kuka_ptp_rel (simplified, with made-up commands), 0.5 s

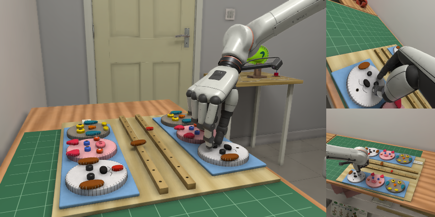R joints 27 5 117 38 53 -106, 573 -104 55, 7 4 -100, 86 51 8, 9, tips 21 45 177, 22 88 178, 9 64 91, -14 60 82, -31 59 74. Torso joints 270. Base. Camera 909 497 321, -30 -92 -26, -95 31 1

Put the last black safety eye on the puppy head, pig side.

PTP_REL {A1 -0.20, A2 1.11, A3 -4.51, A4 -3.11, A5 1.29, A6 4.69}
GRIP(26.5)
SET_thumb({thumb_x -0.1, thumb_y -12.6, thumb_z -0.1})
SET_index({index_x -1.1, index_y 13.4, index_z 0.8})
SET_middle({middle_x 0.1, middle_y -4.2, middle_z 7.4})
SET_ring({ring_x 1.4, ring_y -4.5, ring_z 5.5})
SET_little({little_x 0.4, little_y -4.2, little_z 5.4})
